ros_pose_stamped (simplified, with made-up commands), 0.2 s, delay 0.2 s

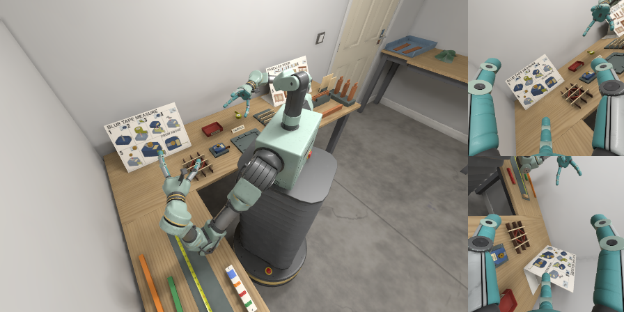R 398 -203 323, 8 96 -26, 82 8 56, 142, tips 0 -82 147, 71 41 147, -71 41 147. L 340 319 373, 66 -75 -7, -75 -66 3, 142, tips 0 82 147, 71 -41 147, -71 -41 147. Base. Camera -136 648 979, 37 -58 -73, -86 -52 -3
right_pose: {position: {x: 0.3982, y: -0.2035, z: 0.3234}, orientation: {x: -0.393, y: -0.689, z: -0.553, w: 0.255}}
right_gripper: {position: 0.1421}
right_thumb: {thumb_x: 0.0000, thumb_y: -0.0818, thumb_z: 0.1467}
right_index: {index_x: 0.0707, index_y: 0.0408, index_z: 0.1467}
right_middle: {middle_x: -0.0707, middle_y: 0.0408, middle_z: 0.1467}
left_pose: {position: {x: 0.3405, y: 0.3188, z: 0.3726}, orientation: {x: 0.672, y: -0.290, z: 0.617, w: 0.291}}
left_gripper: {position: 0.1421}
left_thumb: {thumb_x: 0.0000, thumb_y: 0.0820, thumb_z: 0.1466}
left_index: {index_x: 0.0711, index_y: -0.0411, index_z: 0.1465}
left_middle: {middle_x: -0.0711, middle_y: -0.0410, middle_z: 0.1465}
base: {forward: 0.0000, left: 0.0000, turn_left: 0.000}

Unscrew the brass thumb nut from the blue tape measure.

right_pose: {position: {x: 0.3982, y: -0.1401, z: 0.2257}, orientation: {x: -0.222, y: -0.865, z: -0.421, w: 0.157}}
left_pose: {position: {x: 0.3405, y: 0.3192, z: 0.3728}, orientation: {x: 0.671, y: -0.290, z: 0.617, w: 0.290}}
base: {forward: 0.0001, left: 0.0000, turn_left: 0.000}
